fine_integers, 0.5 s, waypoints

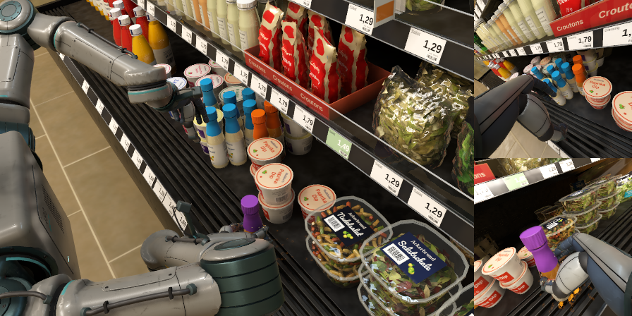R 472 22 384, 60 59 -53, 70 -71 0, 40, tips 16 19 122, 21 73 123, 4 75 123, -13 71 120, -27 71 108. L 456 247 528, 15 -9 -99, -50 -86 0, 58, tips 15 -11 122, 24 -84 123, 7 -84 123, -8 -32 78, -18 -32 70. Camera 269 -617 1151, 22 74 -64, 91 -40 -14
47153,2223,38375,-22846,-9324,-12634,4031,1618,1875,12171,2093,7309,12310,368,7504,12298,-1281,7103,12014,-2742,7133,10762,45557,24734,52796,29791,-8035,2550,5812,1525,-1101,12174,2391,-8403,12254,657,-8422,12270,-827,-3160,7810,-1814,-3220,7013

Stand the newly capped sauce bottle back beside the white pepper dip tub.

47153,2222,38975,-22853,-9320,-12628,2413,1788,5170,11081,2029,5157,11800,408,6271,11956,-1173,6274,11811,-2747,6881,10758,45481,24764,52751,29791,-8038,2547,5834,1528,-1078,12172,2388,-8421,12253,653,-8440,12273,-826,-3151,7781,-1788,-3241,7060
